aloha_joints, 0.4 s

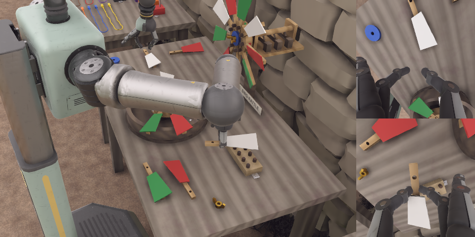R joints 105 61 -115 119 -74 0 87, 455 -305 123, 4 3 -100, 50 86 5, 9, tips 0 -14 144, 23 86 142, 0 12 146, -23 81 144. L joints 117 51 -134 95 -71 15 -90, 522 400 141, -6 5 -100, 78 -63 -8, 24, tips 0 22 145, 23 -101 131, 0 -20 146, -23 -102 129. Torso joints 746. Base. Camera -196 -1090 1049, 40 66 -63, 86 -51 1
[2.050, 0.887, -2.345, 1.654, -1.238, 0.262, -1.565, 0.19, 0.000, 0.022, 0.145, 0.023, -0.101, 0.131, 0.000, -0.020, 0.146, -0.023, -0.102, 0.129, 1.841, 1.059, -2.008, 2.080, -1.283, -0.007, 1.521, 0.07, 0.000, -0.014, 0.144, 0.023, 0.086, 0.142, 0.000, 0.012, 0.146, -0.023, 0.081, 0.144, 0.746, 0.000, 0.000, 0.000]

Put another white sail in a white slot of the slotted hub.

[2.050, 0.889, -2.345, 1.655, -1.237, 0.262, -1.565, 0.19, 0.000, 0.021, 0.145, 0.023, -0.104, 0.128, 0.000, -0.020, 0.146, -0.023, -0.102, 0.129, 1.827, 0.719, -1.952, 2.096, -1.252, -0.003, 2.110, 0.00, 0.000, 0.015, 0.126, 0.023, 0.089, 0.140, 0.000, -0.032, 0.114, -0.023, 0.081, 0.144, 0.746, 0.000, 0.000, 0.000]
